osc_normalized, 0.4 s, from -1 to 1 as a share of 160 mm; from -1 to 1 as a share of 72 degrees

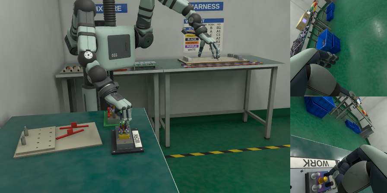R 585 -316 65, 10 2 -99, 98 20 10, 0, tips 18 37 67, 15 38 103, 5 37 63, -8 34 56. L 480 291 235, 0 0 -100, -100 0 0, 81, tips 13 10 103, 18 -89 104, 3 -89 105, -11 -90 102. Base. Camera 1299 -836 416, -73 63 -27, 66 75 -3

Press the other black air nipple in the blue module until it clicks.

[0.033, -0.024, 0.142, 0.000, 0.000, 0.000, 1.00, 0.000, 0.000, 0.000, -0.003, 0.024, 0.002, 0.000, 0.000, 0.000, 0.000, 0.000, 0.000, 0.004, -0.007, 0.000, 0.000, 0.000, 0.000, -1.00, 0.000, 0.000, 0.000, 0.000, 0.000, 0.000, 0.000, 0.000, 0.000, 0.000, 0.000, 0.000, 0.000, 0.000, 0.000]
